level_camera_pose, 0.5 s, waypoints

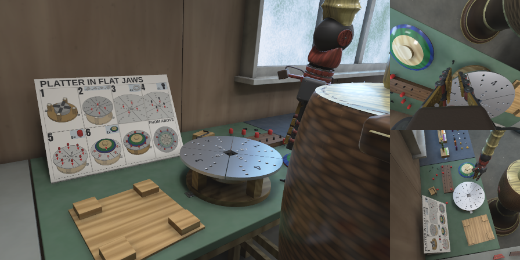R 276 248 672, -14 98 13, -50 4 -87, 17. Camera 1202, 1 32 95, 100 -3 0
R569562418486598513450504413017

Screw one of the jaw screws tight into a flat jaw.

R571577420486598515424499435017
